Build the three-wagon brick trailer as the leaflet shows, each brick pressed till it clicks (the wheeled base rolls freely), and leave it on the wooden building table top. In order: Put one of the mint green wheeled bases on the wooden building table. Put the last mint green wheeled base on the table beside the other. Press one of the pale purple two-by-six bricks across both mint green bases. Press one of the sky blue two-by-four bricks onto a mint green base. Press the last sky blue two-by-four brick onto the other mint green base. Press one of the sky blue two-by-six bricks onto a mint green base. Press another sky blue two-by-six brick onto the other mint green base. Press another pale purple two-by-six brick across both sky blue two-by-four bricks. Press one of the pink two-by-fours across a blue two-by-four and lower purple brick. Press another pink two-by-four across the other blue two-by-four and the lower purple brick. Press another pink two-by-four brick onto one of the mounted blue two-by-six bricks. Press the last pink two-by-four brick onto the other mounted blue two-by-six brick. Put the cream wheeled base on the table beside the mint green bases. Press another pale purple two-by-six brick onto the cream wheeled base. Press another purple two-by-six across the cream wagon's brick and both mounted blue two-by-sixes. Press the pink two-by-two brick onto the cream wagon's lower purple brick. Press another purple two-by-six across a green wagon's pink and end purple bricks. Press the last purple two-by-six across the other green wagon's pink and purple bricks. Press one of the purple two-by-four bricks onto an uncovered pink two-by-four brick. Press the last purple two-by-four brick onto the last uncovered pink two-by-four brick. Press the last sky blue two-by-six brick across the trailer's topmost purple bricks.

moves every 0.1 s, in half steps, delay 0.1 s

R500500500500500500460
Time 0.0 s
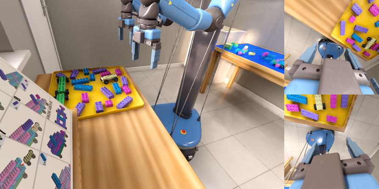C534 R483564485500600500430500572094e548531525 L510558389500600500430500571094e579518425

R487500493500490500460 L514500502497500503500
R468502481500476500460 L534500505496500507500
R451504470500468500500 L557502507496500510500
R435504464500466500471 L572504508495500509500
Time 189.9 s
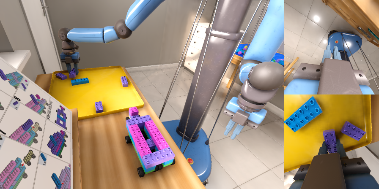C534 R403611460500600500401500487031e483540458 L589597336500600500429500570012e630559401

R524470473
R545476443
R560480424500498500500
R565484419
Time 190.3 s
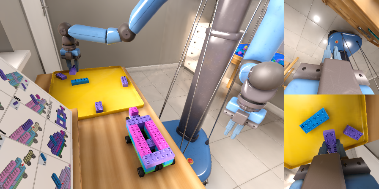C534 R410604451499600500401499487031e492547454 L589597336500600500429500570012e630559401

R567486414499498499500
R567486414500496497500
R567488414500494497500
R567490414
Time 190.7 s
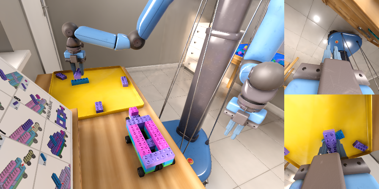C534 R426600430500600501401500484031e503553448 L589597336500600500429500570012e630559401

R568490413499496499500
R568490416500494500500
R567490414500494500500
R567490414499494499500
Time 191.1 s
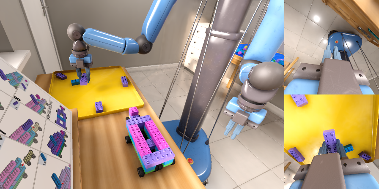C534 R440598413499600501402500481031e513556444 L589597336500600500429500570012e630559401

R567490414499494499500
R567490414499494499500
R567490414499494499500
R567490414499494499500
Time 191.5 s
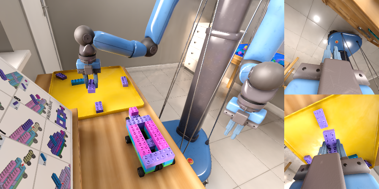C534 R454596394500600500403500476031e518557439 L589597336500600500429500570012e630559401

R567490414500492500500
R567490414500492500500
R567492414499494499500
R565492416499494499500
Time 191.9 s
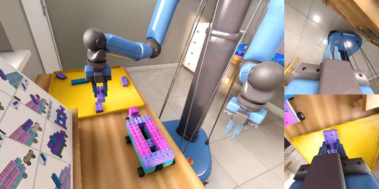C534 R470594375499600501404500471031e521556432 L589597336500600500429500570012e630559401

R565492416499494499500
R567492414499494499500
R567492414500494500500
R567492414500494500500
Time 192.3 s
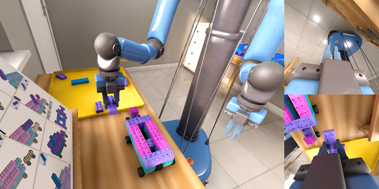C534 R486592354500600501406500466031e523552422 L589597336500600500429500570012e630559401

R565494416499496499500
R565494416499496499500
R565494416499496499500
R565496419497496500500
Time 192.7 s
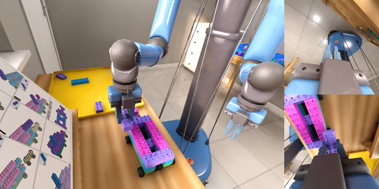C534 R499591337500600501407500463031e525546409 L589597336500600500429500570012e630559401

R557498430
R547498440500498500500
R535500453
R525504466
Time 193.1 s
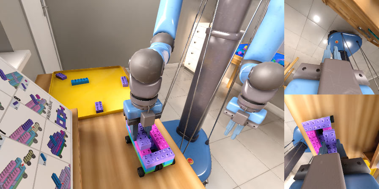C534 R512591321500600501408500462031e529539398 L589597336500600500429500570012e630559401

R514504483
R504500496
hold
hold
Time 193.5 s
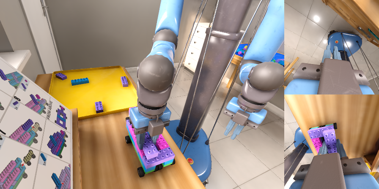C534 R514591319500600501408500462031e529538396 L589597336500600500429500570012e630559401

R500500500500498500500
hold
hold
hold
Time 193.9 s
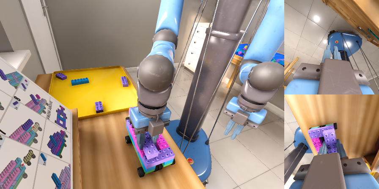C534 R514592319500600501408500461031e529537396 L589597336500600500429500570012e630559401

hold
R500518500
R501534501
R501530501
R500520500
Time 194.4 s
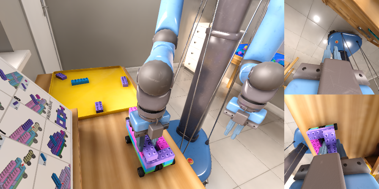C534 R514596319500600501408500461031e529538397 L589597336500600500429500570012e630559401

R499510499
R497506500
R499514504
R500524508
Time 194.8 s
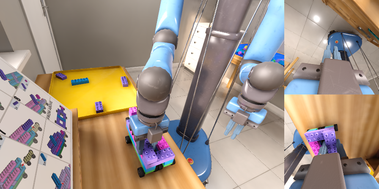C534 R514598318500600500408500461031e529538397 L589597336500600500429500570012e630558401

R500536511504500499500
R503546514
R503548514
hold
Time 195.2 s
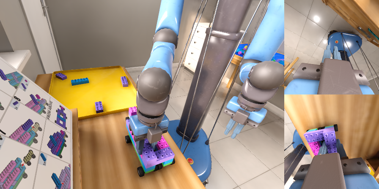C534 R514599319500600500408500461031e529537397 L589597336500600500429500570012e630558401

hold
hold
hold
R500520506504500499500
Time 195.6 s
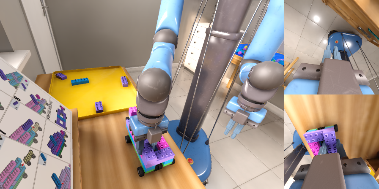C534 R514599319500600500408500461031e529538397 L589597336500600500429500570012e630558401

R500502500501500499510
R500498497
hold
hold
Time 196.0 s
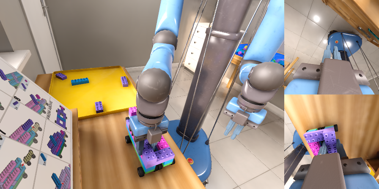C534 R514599318500600500408500461035e529538397 L589597336500600500429500570012e630559401

R501494501
R501476501
R499458504
R495456528496500501500
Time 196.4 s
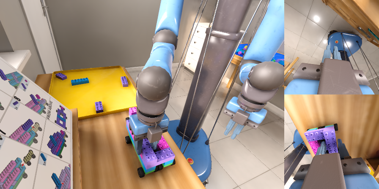C534 R514595319500600500408500461041e529538397 L589597336500600500429500570012e630559401

R491464555493500501500
R487476579492502503500
R486488595492502503500
R486500601493502501500
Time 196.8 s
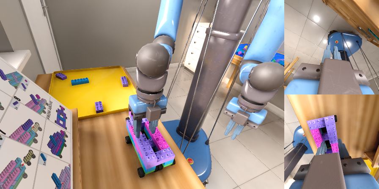C534 R512588332498600494408496462041e531550414 L589597336500600500429500570012e630559401

R484504599494504503500
R484508599494504503500
R483510601496504501500
R483512601497504503500
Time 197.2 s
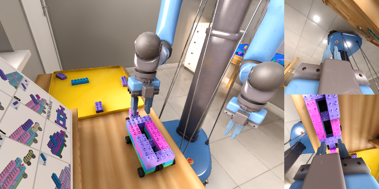C534 R508589354497599489407493465041e534558435 L589597336500600500429500570012e630559401

R484514599499506501500
R484514599500506503500
R484516599500506503500
R486518598501506501500
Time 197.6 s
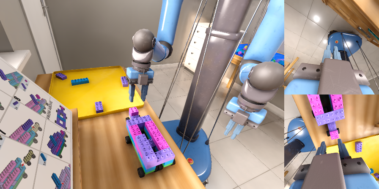C534 R504592376494599487406490469041e540561454 L589597336500600500429500570012e630559401

R484518599504506501500
R484518599504504501500
R484518599504504501500
R484520599507506501500
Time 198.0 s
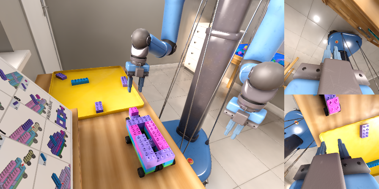C534 R501596401493599489404491472041e550560469 L589597336500600500429500570012e630559401

R486522598508506500500
R486524598507504499500
R487524594508504497500
R488522581508504497500
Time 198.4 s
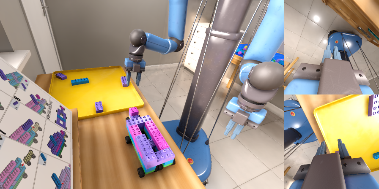C534 R498601420495600494403493475041e563557474 L589597336500600500429500570012e630559401

R490520568507502496500
R494520552507502493500
R496518538507502493500
R496510521
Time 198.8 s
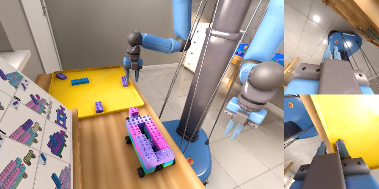C534 R496605434499600498403499477041e568556470 L589597336500600500429500570012e630559401

hold
hold
hold
B500497501
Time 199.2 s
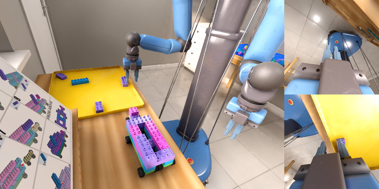C534 R496606436500600500403500477041e568557470 L589597336500600500429500570012e630559401

B498487503
B496475505
B494467506
B494465507
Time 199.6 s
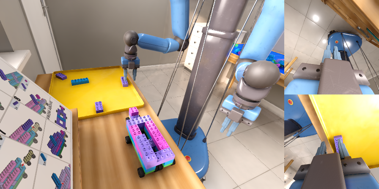C534 R491606442500600500403500476041e562557477 L585597343500600501428499569012e625559409

B495470506
B497481504
B498493502
hold
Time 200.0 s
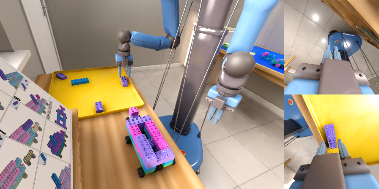C534 R484606449500600499403500474041e556557484 L580597351500600500427500568012e620559417

hold
hold
hold
hold
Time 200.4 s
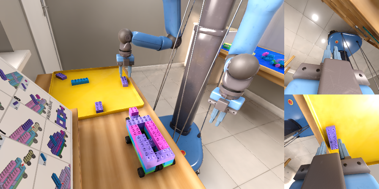C534 R485606448500600500403500474041e556557484 L581597351500600500427500568012e620559417

hold
hold
hold
hold
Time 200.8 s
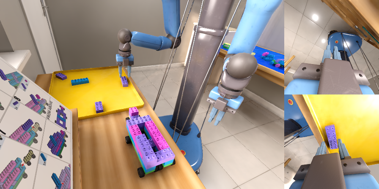C534 R485606448500600500403500474041e556557484 L581597351500600500427500568012e620559417

hold
hold
hold
hold
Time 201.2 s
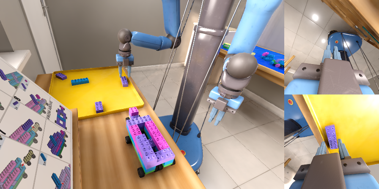C534 R485606448500600500403500474041e556557484 L580597351500600500427500568012e620559417

hold
hold
hold
hold
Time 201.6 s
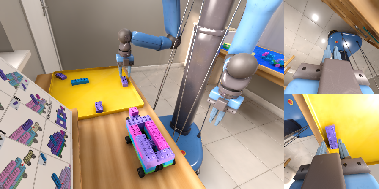C534 R485606448500600500403500474041e556557484 L581597351500600500427500568012e620559417

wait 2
R501500501
hold
R499500501
hold
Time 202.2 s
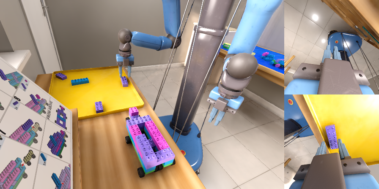C534 R485606449500600500403500474041e556556484 L581597351500600500427500568012e620559417

hold
R494512494
R490524490
R490520493
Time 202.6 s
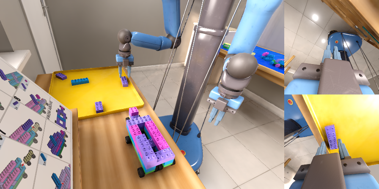C534 R484608448500600500403500474041e555557484 L581597351500600500427500568012e620559417

R496510499
R500508500
R501510499
R500506500
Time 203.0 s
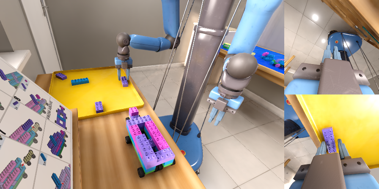C534 R483611447500600500403500475041e554557484 L581597351500600500427500568012e620559417

R497502500
R490500498
R486500497
R492498497
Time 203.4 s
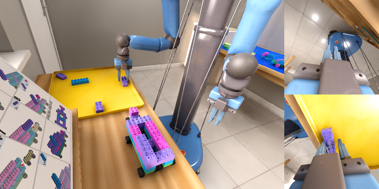C534 R482611447500600500403500474041e553558482 L581597351500600500427500568012e620559417

R499498499
R507498502
R511498503
R508506503
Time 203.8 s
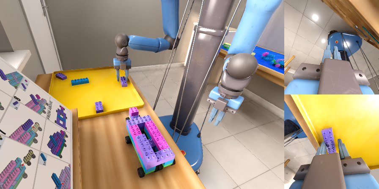C534 R482611447500600500403500474041e554557483 L581597351500600500427500568012e620559417

R504518501
R500520500
R500516500
R500510500
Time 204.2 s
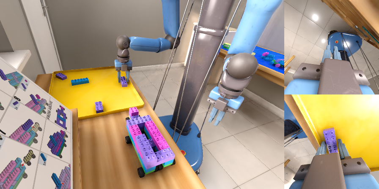C534 R483615447500600500403500474041e554557483 L581597351500600500427500568012e620559417

hold
hold
R500500500500500500460
hold
hold
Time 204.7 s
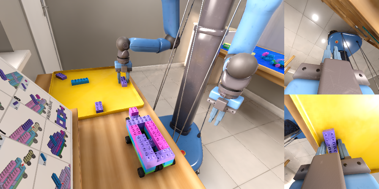C534 R483616447500600500403500474041e554557483 L581597351500600500427500568012e620559417

R500498500
hold
hold
hold
hold
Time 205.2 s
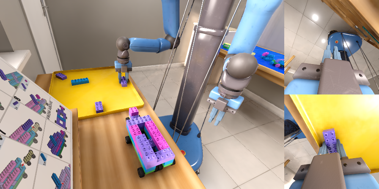C534 R483615447500600500403500474031e554557483 L581597351500600500427500568012e620559417

R500472500
R503444494
R515450466
R524466435
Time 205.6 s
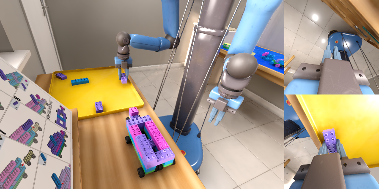C534 R484607444500600500403500475031e553557485 L581597351500600500427500568012e620559417

R531474414500498500500
R537478403
R538480399500498497500
R538482399500496497500
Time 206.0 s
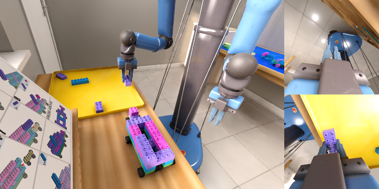C534 R492602424499600501404499473031e540560485 L580597351500600500427500568012e620559417

R538482399499496499500
R538484399499496499500
R537484397499496499500
R537484397499496499500
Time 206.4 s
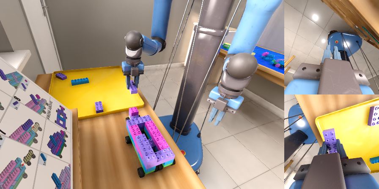C534 R500598401499600501405499470031e530562472 L581597351500600500427500568012e620559417

R538486399499496499500
R537486397499496499500
R537486397499496499500
R538486399499496499500
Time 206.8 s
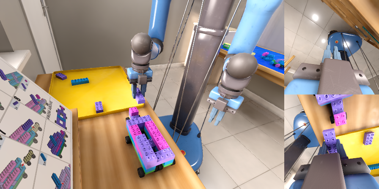C534 R508595379500600501405500467031e525560453 L581597351500600500427500568012e620559417

R540486397499496499500
R538486399499496499500
R538488399499496501500
R537490397499496501500
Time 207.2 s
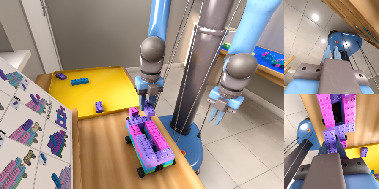C534 R518592353499600501407500464031e525553433 L581597351500600500427500568012e620559417

R537490397499496499500
R535490402499496499500
R532494413
R527496427497498500500
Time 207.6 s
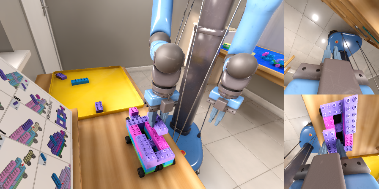C534 R525591335500600501407500462031e528541413 L581597351500600500427500568012e620559417

R521500444
R515504461
R507502479
R502500493
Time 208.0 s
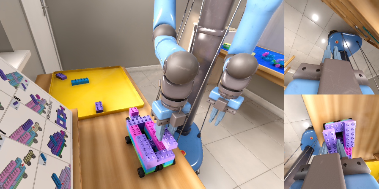C534 R529591326500600500408500462031e529534405 L581597351500600500427500568012e620559417

hold
hold
hold
hold
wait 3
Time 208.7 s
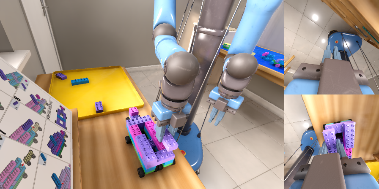C534 R529591325500600500408500461031e529534405 L581597351500600500427500568012e620559417

R501518499
R500536497500498500500
R501532499
R500518500
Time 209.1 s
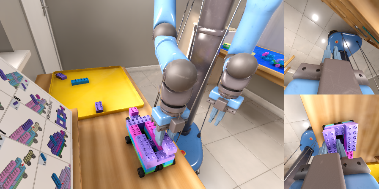C534 R529597325500600500408500461031e529533405 L581597351500600500427500568012e620559417

R499510499
R497508500
R499514504503500500500
R500526508
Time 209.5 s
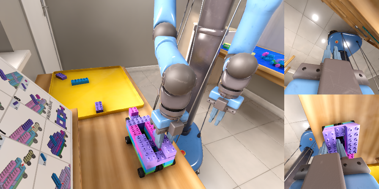C534 R529598325500600500408500461031e529532404 L581597351500600500427500568012e620558417

R498538513504500501500
R500546517506500500500
R501544516
hold
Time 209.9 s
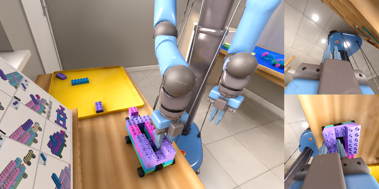C534 R528599325499600500408499461031e529532404 L581597352500600500427500568012e620558417

hold
hold
hold
hold
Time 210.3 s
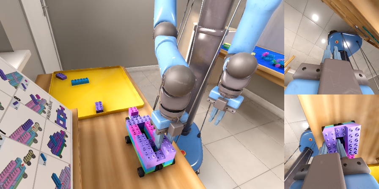C534 R528599325499600500408499461031e529532404 L581597351500600500427500568012e620558417

R500520506504500499500
R500504500501500499510
R501500499
R501498499
